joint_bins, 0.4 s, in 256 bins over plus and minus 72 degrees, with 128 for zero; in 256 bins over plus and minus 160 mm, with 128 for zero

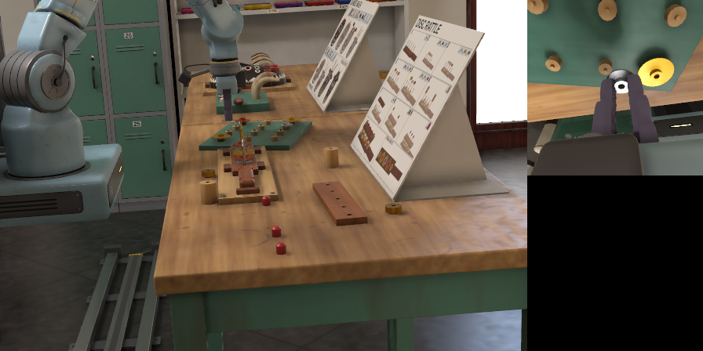R joints -47 33 -15 119 7 35 11, 421 250 64, 0 0 -100, 0 -100 0, 12. Torso joints 505. Base. Camera 392 -1677 405, 5 97 -25, 100 -7 -6

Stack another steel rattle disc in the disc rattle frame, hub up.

143 117 123 139 127 128 108 0 129 128 128 128
